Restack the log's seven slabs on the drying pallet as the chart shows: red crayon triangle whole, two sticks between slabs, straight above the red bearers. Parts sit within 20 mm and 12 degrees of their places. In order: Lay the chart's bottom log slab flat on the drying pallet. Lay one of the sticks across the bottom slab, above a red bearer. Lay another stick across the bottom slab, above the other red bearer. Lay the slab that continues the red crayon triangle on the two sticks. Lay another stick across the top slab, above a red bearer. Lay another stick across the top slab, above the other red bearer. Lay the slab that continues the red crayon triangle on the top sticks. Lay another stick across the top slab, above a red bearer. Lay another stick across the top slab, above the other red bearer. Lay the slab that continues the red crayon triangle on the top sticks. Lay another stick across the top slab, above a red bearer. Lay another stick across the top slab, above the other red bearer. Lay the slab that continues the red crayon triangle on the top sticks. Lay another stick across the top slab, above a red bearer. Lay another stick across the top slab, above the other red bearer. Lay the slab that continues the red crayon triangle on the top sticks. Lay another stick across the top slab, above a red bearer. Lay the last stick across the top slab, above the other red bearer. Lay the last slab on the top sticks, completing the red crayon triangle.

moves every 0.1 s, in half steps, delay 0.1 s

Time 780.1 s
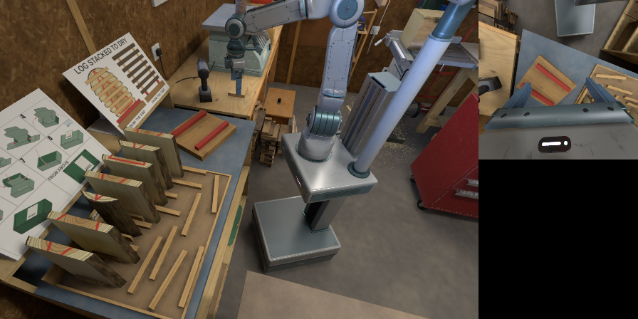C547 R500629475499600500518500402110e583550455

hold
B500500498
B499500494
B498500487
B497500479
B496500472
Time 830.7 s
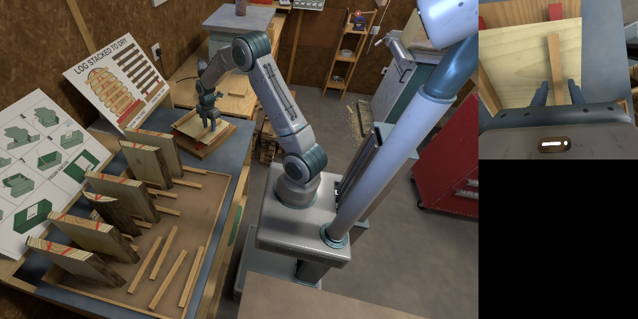C547 R468689477500600500581500442040e511573426

hold
hold
R500498500500500500460
R500500500
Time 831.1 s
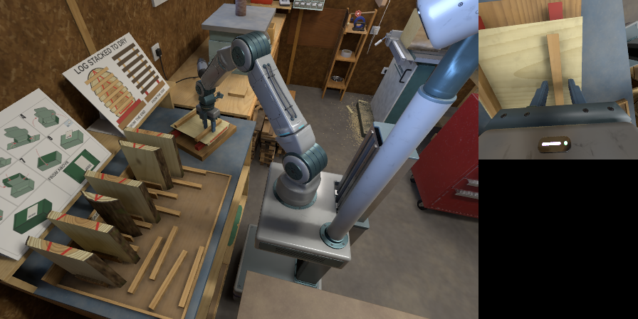C547 R468689477500600500581500442039e510573426

hold
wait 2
R500498503
R502494504
R508494510
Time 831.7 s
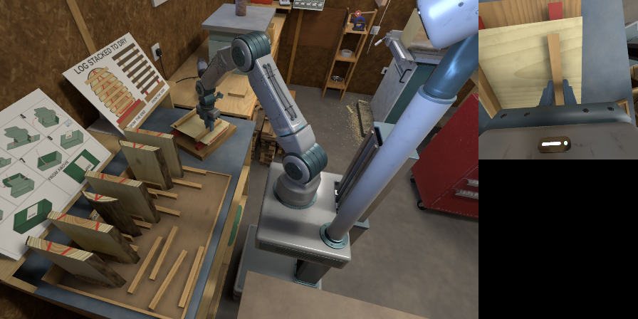C547 R468689477500600500582500442017e511573426

R511496515
R510500517
R506502512
R504504505
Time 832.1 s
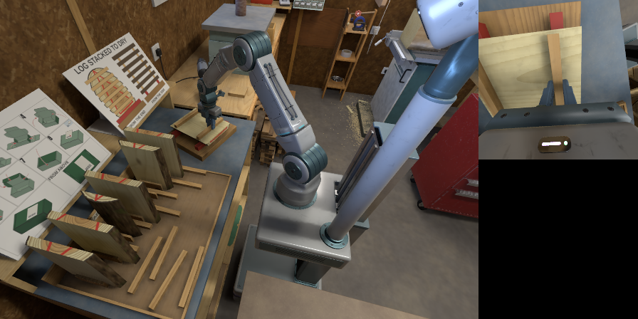C547 R470689480500600500581500442017e512573428

R502506501500500500517
R500506500
hold
hold
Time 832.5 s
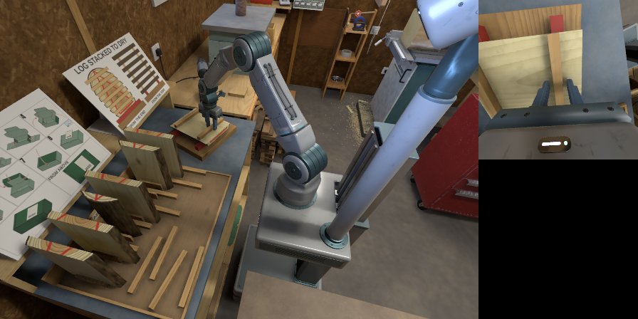C547 R470690481500600500581500442034e512574428

R500494500
R500472500
R499446494500502500516
R493430468503510502500
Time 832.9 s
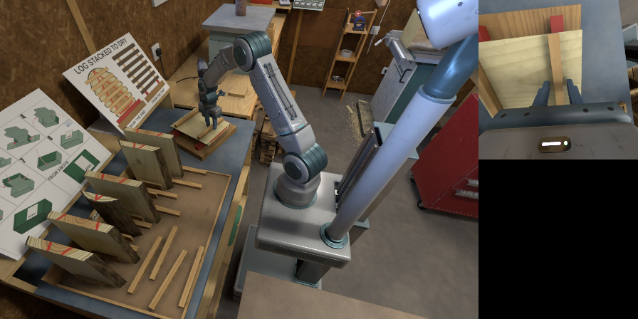C547 R470686480500600500581500442034e513571426

R486430436505520503500
R480438413502524504500
R477448403502524504500
R477456401502524504500
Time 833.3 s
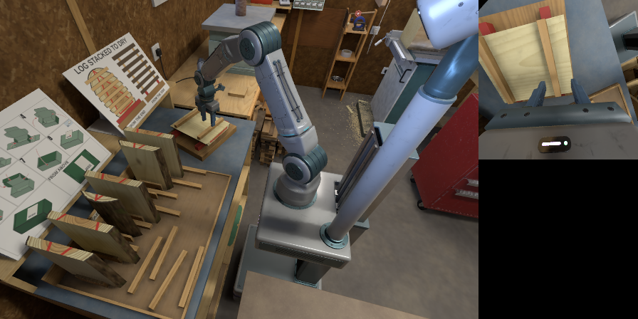C547 R467672466497600503572504431050e517560411

R476460398502524504500
R476462398499524504500
R476462398499524504500
R476462398501522506500
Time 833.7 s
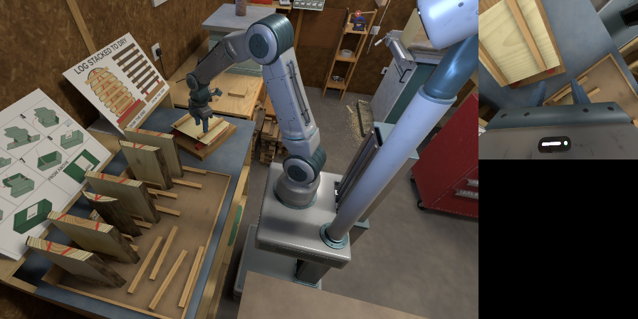C547 R461663445494600505558507419050e523553397

R477462396501522506500
R477464396499522504500
R475466400499522504500
R471466399500522507500
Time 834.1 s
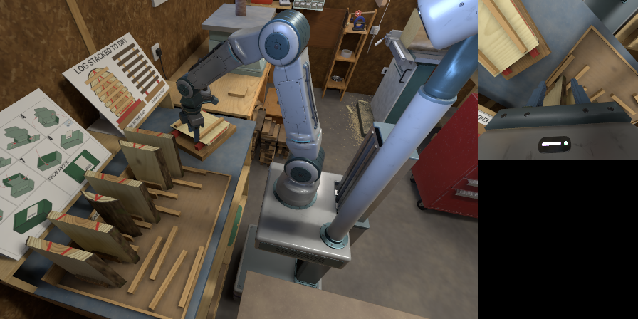C547 R456655422491599507544510411050e529549386

R468464399500522507500
R465466400498522506500
R458470400499520504500
R451474402498520506500
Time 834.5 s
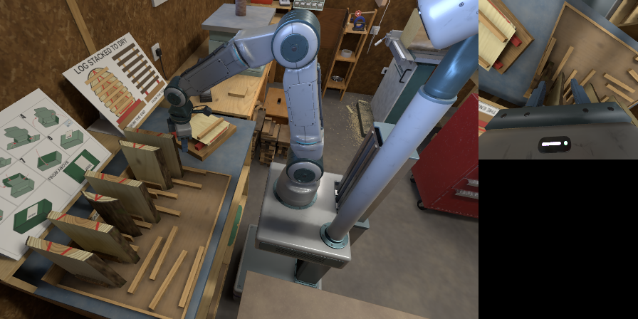C547 R449648401487599508528512405050e532548380

R446476403498520506500
R442480408497520505500
R437484409497520505500
R433488411497518505500
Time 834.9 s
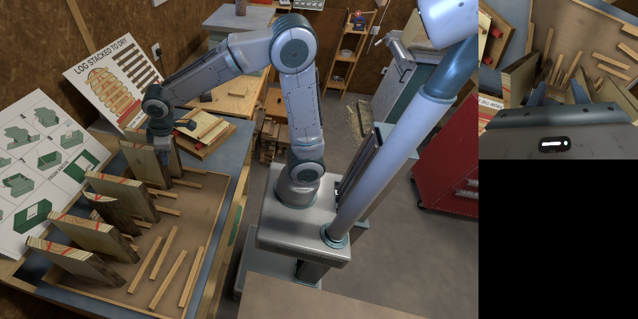C547 R437643380485598509514511402050e525550375

R431490410497518505500
R430494412497518505500
R427496412495518504500
R426498414494518505500
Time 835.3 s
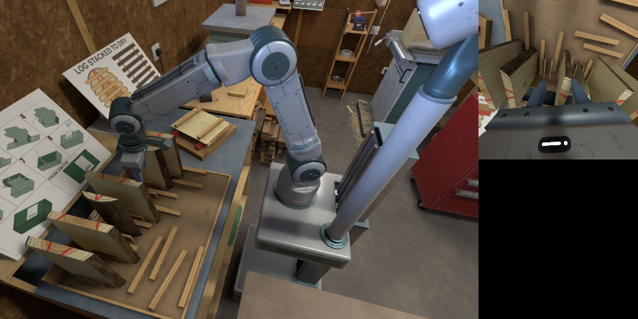C547 R422641361483598509500509400050e512556369

R426500414494518505500
R428502415494516505500
R428504415495516504500
R431504420495516504500
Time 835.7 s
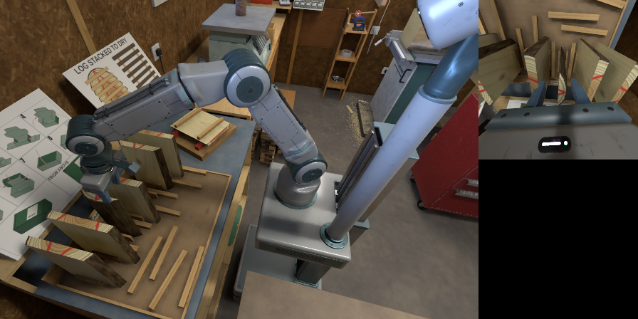C547 R406641343481598507486504401050e498566360

R439506430495514504500
R455504449497510505500
R470502467497508505500
R485500482
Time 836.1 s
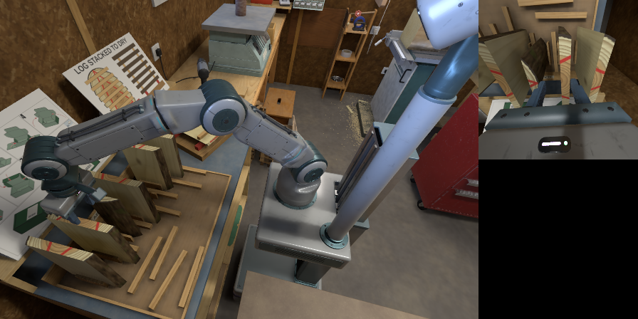C547 R395642329479598506477501403050e490576353

hold
R500500500
hold
hold
hold
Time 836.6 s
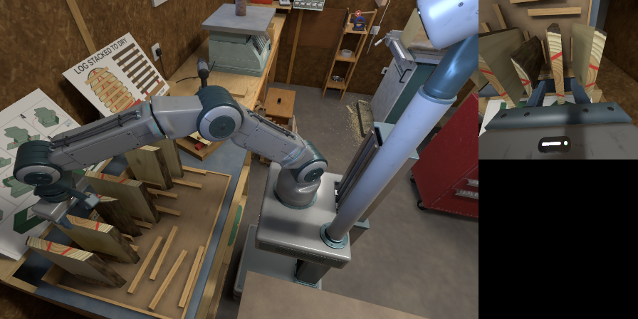C547 R394642328479598505476500403050e489577353

R497514500
R494528501
R492532501
R494526501
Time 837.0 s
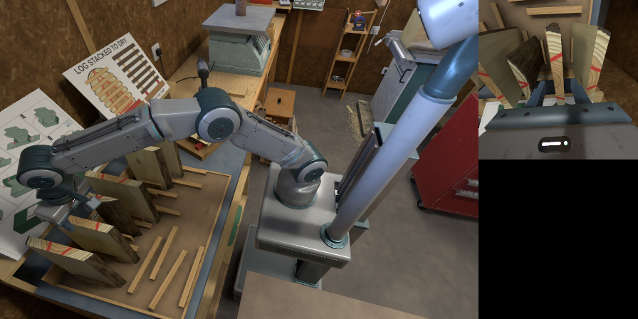C547 R392647328479598505476500403050e488578353

R496522502
R496522502
R494524501
R494524501
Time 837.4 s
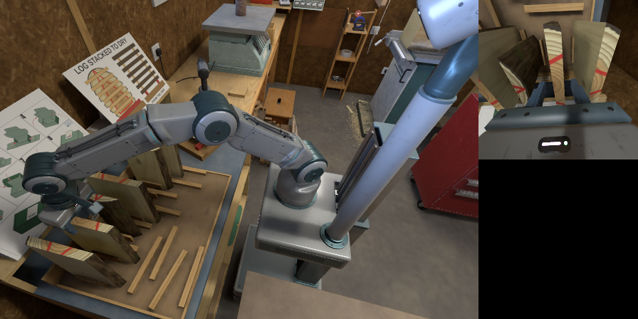C547 R391652328479598505476500403050e486580353

R494524501
R496524502
R496524502
R496522502
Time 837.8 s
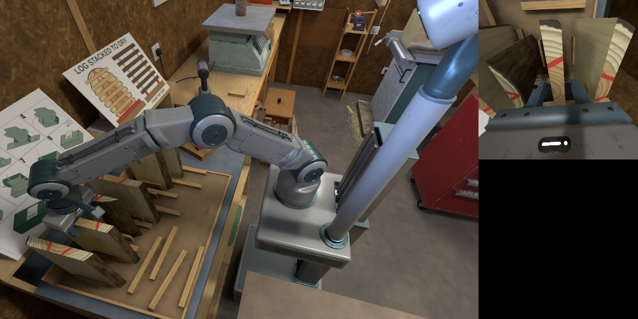C547 R390657329479598506476500403050e485582352

hold
R499504502
hold
R500500500500500500460
R500500500500500500460
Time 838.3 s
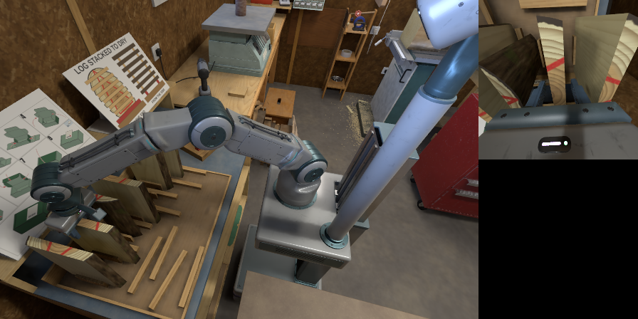C547 R390659329479598505476500403050e484583352

R500502500500500500460
R500502500500500500478
hold
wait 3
R500476500
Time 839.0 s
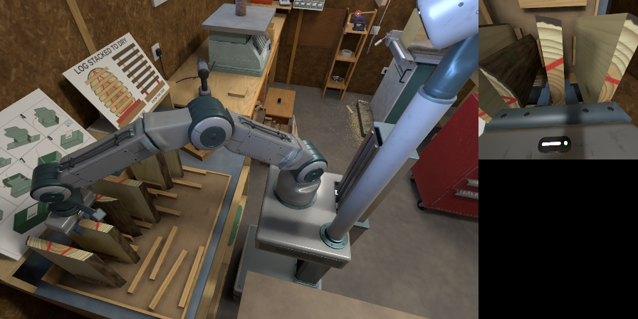C547 R390659329478598505476500403022e484583352

R502452501
R506430499
R520422499496496502500
R548426494493490503500
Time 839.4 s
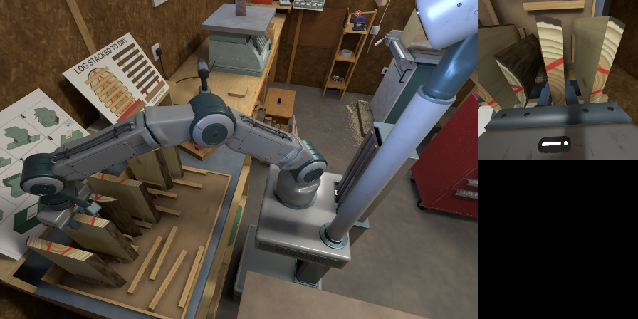C547 R392648328479598504477499403022e487579353

R576436492490486503500
R599450491490484503500
R609460491490484500500
R611470495491484499500
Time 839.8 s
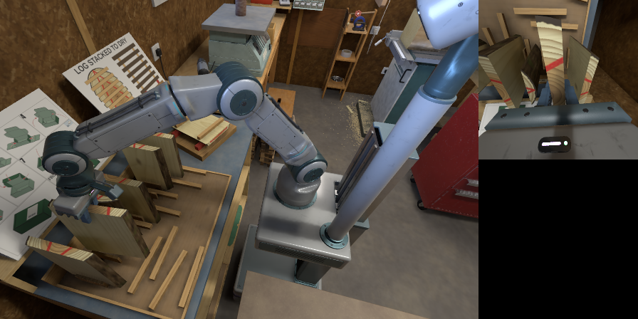C547 R410638326477597495488492401022e505562360

R612476498494484498500
R613482506496484499500
R613486516496482499500
R608490534497484498500
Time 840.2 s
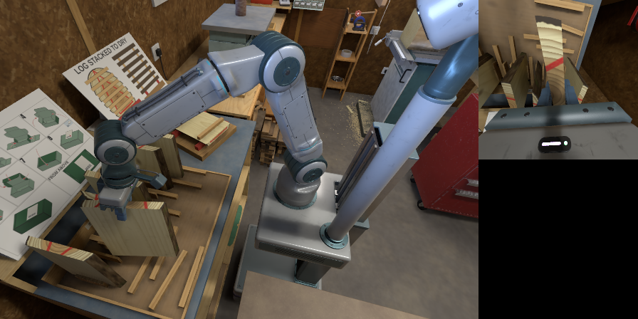C547 R434635327477597488501488401022e525551367

R599492550500486497500
R585494567504488498500
R575494582507490500500
R561494594508492499500
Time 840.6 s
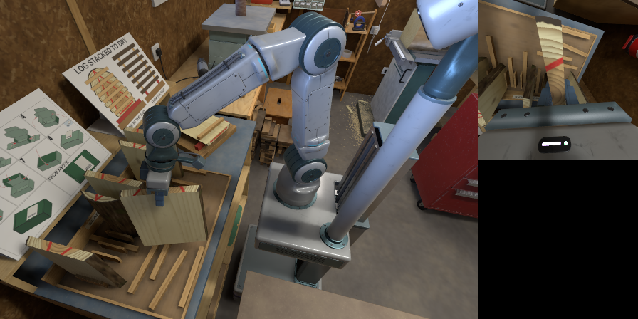C547 R453634340479597488510490401022e543546373

R553494603508494499500
R543496606510494500500
R538496610512494501500
R534494612513496499500
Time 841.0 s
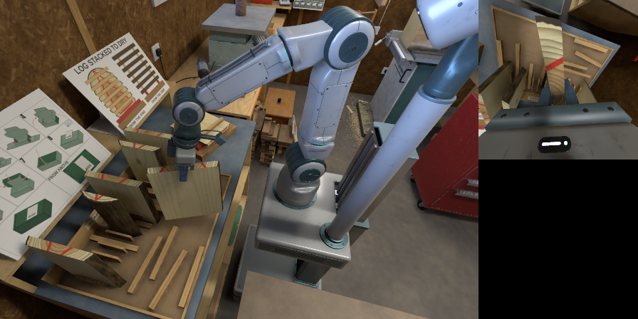C547 R463634362480598494515498401022e556545376

R530494614514496500500
R526494613514496500500
R525492615516496501500
R523492617517494500500
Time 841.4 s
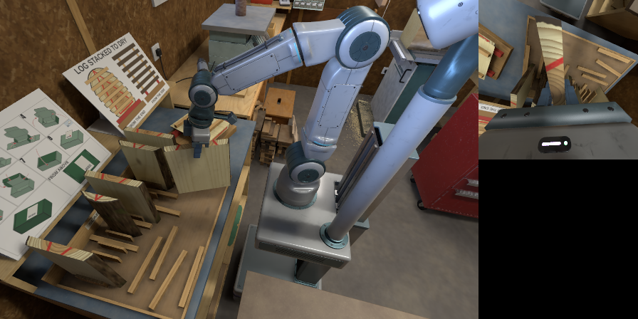C547 R469634386479598505519509402022e564545377

R521490617519494501500
R515490618520494502500
R509490619521492505500
R502492619524490507500
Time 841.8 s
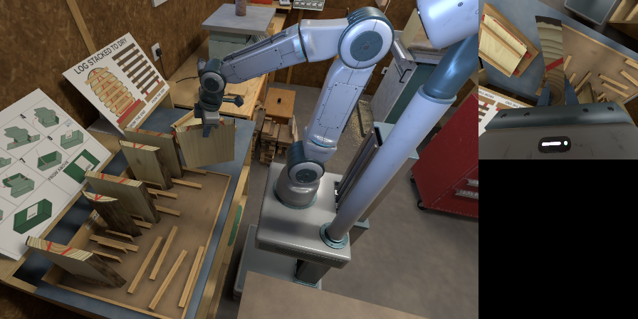C547 R473633411476596517524523406022e566545377

R494492620526490508500
R485496616528488510500
R478502614529484511500
R475510609530482513500
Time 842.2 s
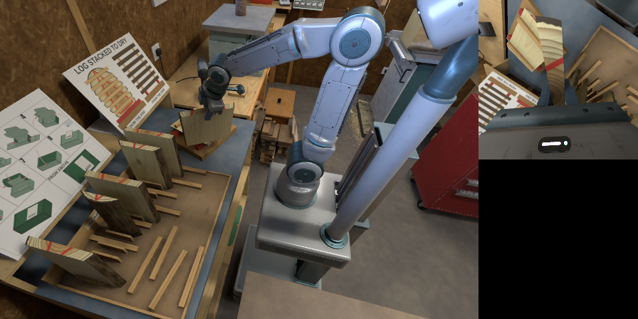C547 R471634435467589532530543415022e561545378

R473514601531482515500
R475520592531482515500
R477524579530482513500
R485518556522488510500
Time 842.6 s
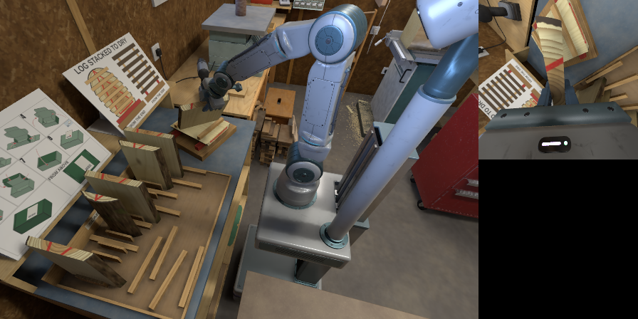C547 R466639454452576544535563430022e550545382

R493508534515492506500
R499504526511494505500
R499506526511496505500
R498506528510496507500e488502521
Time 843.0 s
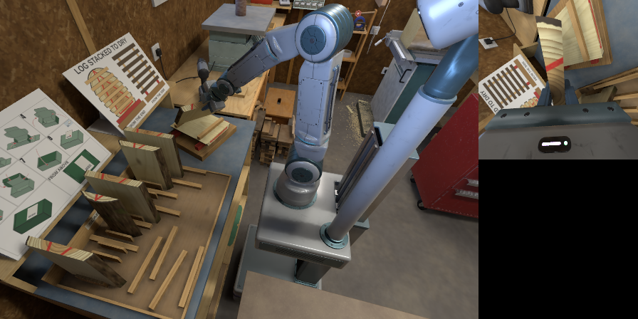C547 R464642459448570548536569437022e546545384

R499504526510494507500e492502526
R502504528510494507500e492504526
R502512536514490508500e485508531
R501522544521484515500
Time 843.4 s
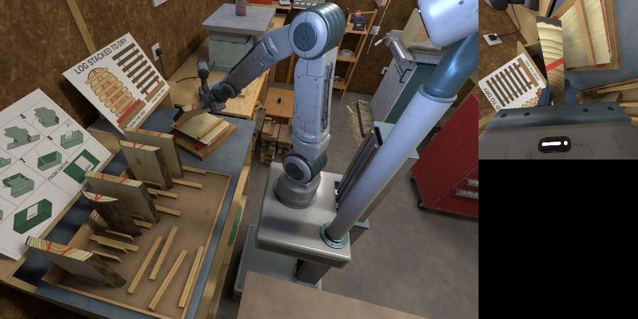C547 R463645464442565549536574444022e543546390

R503532551525478520500
R507536549525476520500
R512538542523478519500e471536590
R514538536524478522500
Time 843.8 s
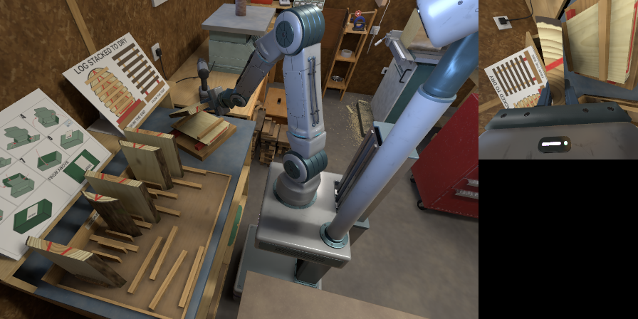C547 R464653474426548547533587464022e536552406

R515542530524480524500
R516544523525480527500
R519546511524482529500
R520548502525486530500
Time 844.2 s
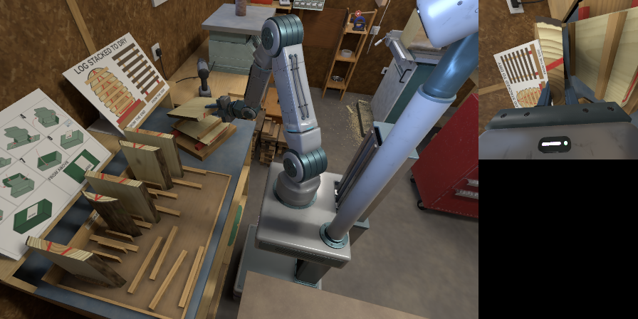C547 R468663479412527540521596483022e531565429

R522552493523492530500
R516554487519496528500
R512546486516498523500
R505536489511500515500
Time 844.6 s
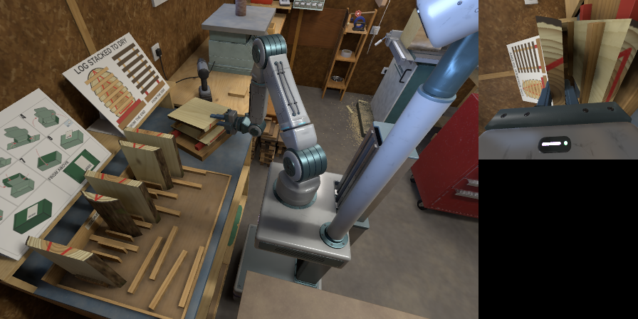C547 R471675477408505539504600497022e526585448

R502522494508500510500
hold
hold
hold
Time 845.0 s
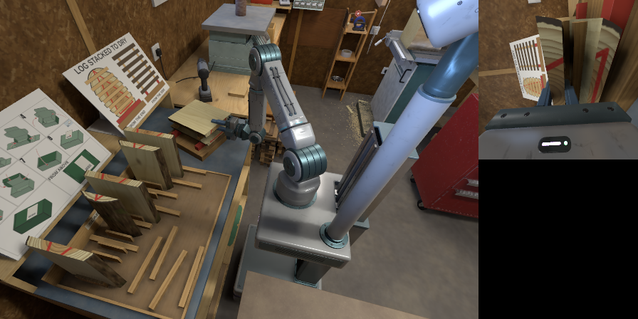C547 R472679476408502539502600499022e525590451

hold
R500494500504500505500
R501496498505500506500
R503502495
R503508492503500507500
